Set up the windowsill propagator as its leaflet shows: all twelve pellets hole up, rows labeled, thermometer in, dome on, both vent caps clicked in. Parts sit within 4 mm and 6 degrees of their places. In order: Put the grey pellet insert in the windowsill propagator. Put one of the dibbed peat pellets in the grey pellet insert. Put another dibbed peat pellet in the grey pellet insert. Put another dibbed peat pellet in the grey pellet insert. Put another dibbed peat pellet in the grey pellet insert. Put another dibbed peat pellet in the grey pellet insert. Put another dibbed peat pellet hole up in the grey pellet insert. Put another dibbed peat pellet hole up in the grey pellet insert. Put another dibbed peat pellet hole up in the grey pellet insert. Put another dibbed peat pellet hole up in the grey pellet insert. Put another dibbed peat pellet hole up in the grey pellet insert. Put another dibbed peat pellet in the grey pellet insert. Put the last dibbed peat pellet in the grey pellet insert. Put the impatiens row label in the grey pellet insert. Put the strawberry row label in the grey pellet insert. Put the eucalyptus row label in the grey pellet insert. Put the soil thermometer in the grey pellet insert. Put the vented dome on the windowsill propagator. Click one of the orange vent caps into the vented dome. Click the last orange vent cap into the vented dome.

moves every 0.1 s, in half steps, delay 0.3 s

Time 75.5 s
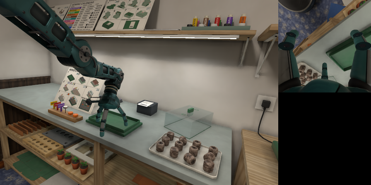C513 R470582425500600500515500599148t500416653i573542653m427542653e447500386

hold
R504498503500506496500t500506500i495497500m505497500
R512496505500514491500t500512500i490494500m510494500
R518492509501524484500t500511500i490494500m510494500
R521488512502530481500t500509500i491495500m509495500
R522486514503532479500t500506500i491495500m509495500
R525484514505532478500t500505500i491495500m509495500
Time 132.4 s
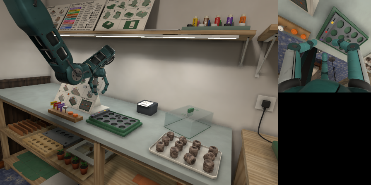C513 R445556480500600500586500449048t500467652i527516653m472516652e430522417

B500500414
B500500414
B500500414
B500500415
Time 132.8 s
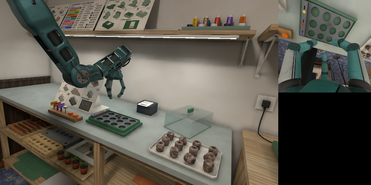C513 R470556464500600500572500431048t500467652i527516653m472516652e441522407

B500500417
B500500420
B500500425
B500500430
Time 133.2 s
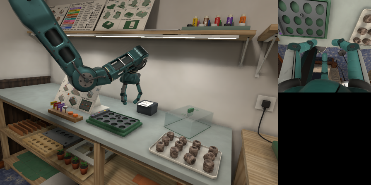C513 R493556442500600500553500415048t500467652i527516653m472516652e450522394

B500500436
B500500443
R498500501 B500500451
B500500459
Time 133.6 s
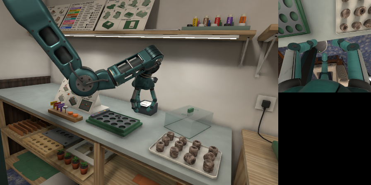C513 R508556419500600500533500406048t500467652i527516653m472516652e456522380

B500500467
R501500502 B500500476
R499500503500498500500 B500500485
B501500494
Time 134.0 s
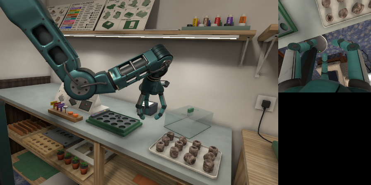C513 R514556401500600500519500402048t500467652i527516653m472516652e457522371

R499500503 B509500499
B523500501
B538500501
B550500501
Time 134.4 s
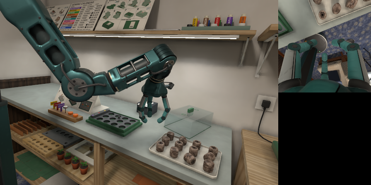C513 R516556395500600500514500401048t500467652i527516653m472516652e458522368

B558500501
B562500501
B561500501
B555500500
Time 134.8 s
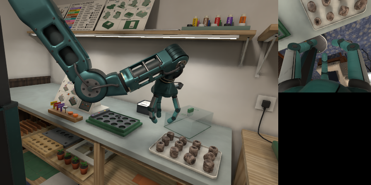C513 R529556394501600500515500401048t500467652i527516653m472516652e471522366

B545500500
B532500500
B517500500
hold
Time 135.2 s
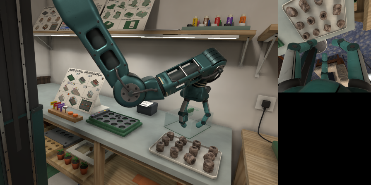C513 R555556391500600500515500401048t500467652i527516653m472516652e496522364

hold
hold
hold
hold
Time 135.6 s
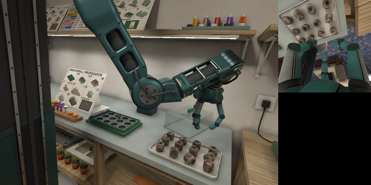C513 R564557390500600500515500401048t500467652i527516653m472516652e505522363

hold
R502506499
R497518499e500518500
R496534500e500536500
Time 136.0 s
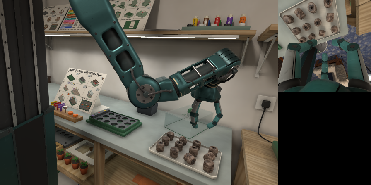C513 R563556390500600500515500401048t500467652i527516653m472516652e505522363

R498548501e498548501
R503554501e497546499
R503552501e497544499
R500542500e500542500
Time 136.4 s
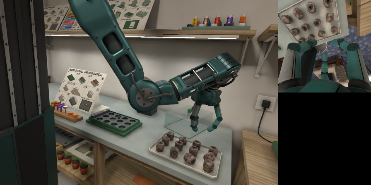C513 R563560390500600500515500401048t500467652i527516653m472516652e504526363

R498540501e500542500
R498538501e500542500
R500536500e502542499
R502528499e504538500
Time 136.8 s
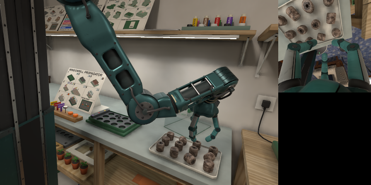C513 R563570390500600500515500401048t500467652i527516653m472516652e504535363

hold
hold
hold
hold
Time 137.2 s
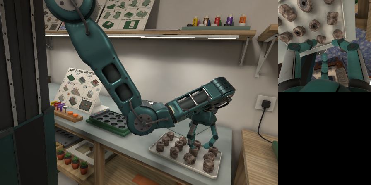C513 R563578390500600500515500401048t500467652i527516653m472516652e505544363

hold
R488490519500508500500
R475478537500518500500
R462466554500528500500
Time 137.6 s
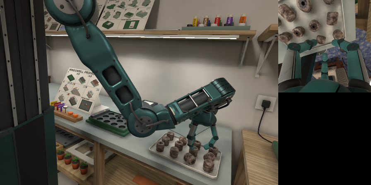C513 R563578390500600500515500401048t500467652i527516653m472516652e505544363

R458462559500530500500
R461466552500526500500
R472476539500520500500
R485488522501512502500
